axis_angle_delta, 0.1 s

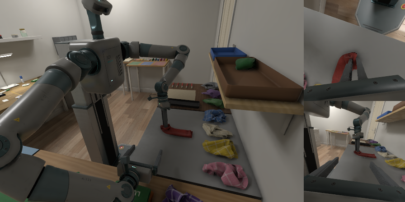R 401 -303 854, 0 97 -24, 100 0 -1, 125. L 428 6 781, 13 -23 -96, -48 84 -27, 15. Camera 591 -769 1377, -27 85 -46, 96 28 -5

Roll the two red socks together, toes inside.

right position: 0.0 0.0 0.0
left position: 0.3 -0.3 0.0; rotation: 0.88 0.47 0.00 7.8; gripper: 1.2
